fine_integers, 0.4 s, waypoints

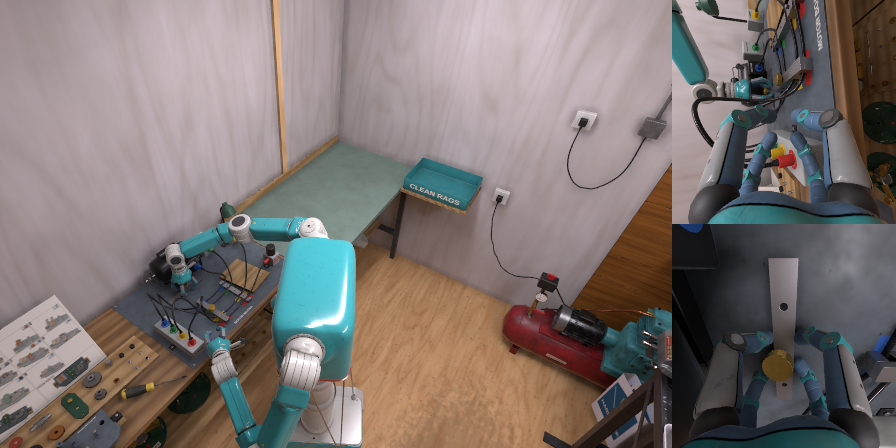R 604 -245 877, 1 0 -100, -25 97 0, 35, tips 0 -24 124, 24 0 123, 0 25 123, -24 0 124. L 385 16 945, 43 -84 -34, -79 -17 -59, 27, tips 0 20 123, 20 0 123, 0 -20 123, -20 0 123. Base. Camera -60 821 2226, 1 -76 -65, -100 -5 4
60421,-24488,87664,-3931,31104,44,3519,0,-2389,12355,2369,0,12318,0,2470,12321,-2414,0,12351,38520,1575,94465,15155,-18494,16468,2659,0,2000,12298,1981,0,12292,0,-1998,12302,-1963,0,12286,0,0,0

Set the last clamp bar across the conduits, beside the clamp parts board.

60426,-24469,87588,-3937,31111,56,1465,0,-803,11594,51,0,11168,0,255,11265,-191,0,11196,38541,1575,94451,15156,-18494,16467,2665,0,2004,12308,2028,0,12275,0,-2008,12311,-1997,0,12282,1,1,-4
